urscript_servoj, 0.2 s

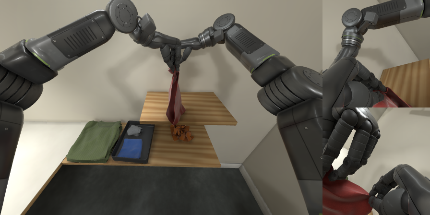R joints 109 19 -79 39 136 -74 -50, 606 -58 577, 10 41 -91, 24 88 42, 0, tips 17 45 123, 21 58 126, 4 53 125, -13 49 121, -28 51 109. L joints 115 24 -80 80 109 -55 2, 503 -53 591, 18 -31 -93, -46 82 -35, 0, tips 14 -40 125, 24 -50 125, 4 -51 126, -12 -47 122, -27 -49 110. Torso joints 399. Base. Head 0 35. Camera 82 0 707, 81 0 -58, 0 -100 0
servoj([1.9041, 0.3342, -1.3850, 0.6763, 2.3792, -1.2952, -0.8689]) # right
rq_move(255) # right
set_thumb([0.017, 0.045, 0.123]) # right
set_index([0.021, 0.058, 0.126]) # right
set_middle([0.004, 0.053, 0.125]) # right
set_ring([-0.013, 0.049, 0.121]) # right
set_little([-0.028, 0.051, 0.109]) # right
servoj([2.0150, 0.4161, -1.4028, 1.4032, 1.8952, -0.9548, 0.0397]) # left
rq_move(255) # left
set_thumb([0.014, -0.040, 0.125]) # left
set_index([0.024, -0.050, 0.125]) # left
set_middle([0.004, -0.051, 0.126]) # left
set_ring([-0.012, -0.047, 0.122]) # left
set_little([-0.027, -0.049, 0.110]) # left
set_torso([0.399])
set_base([0.000, 0.000, 0.0000])
set_head([0.0011, 0.6180])

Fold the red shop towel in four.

servoj([1.9360, 0.3129, -1.3724, 0.6287, 2.3854, -1.2962, -0.8552]) # right
set_thumb([0.017, 0.059, 0.116]) # right
set_index([0.020, 0.045, 0.121]) # right
set_middle([0.005, 0.049, 0.122]) # right
servoj([2.0423, 0.3852, -1.3737, 1.3195, 1.9478, -1.0135, -0.0101]) # left
set_thumb([0.018, -0.063, 0.116]) # left
set_index([0.020, -0.037, 0.120]) # left
set_middle([0.005, -0.044, 0.123]) # left
set_little([-0.027, -0.050, 0.110]) # left
set_base([0.000, 0.000, -0.0001])
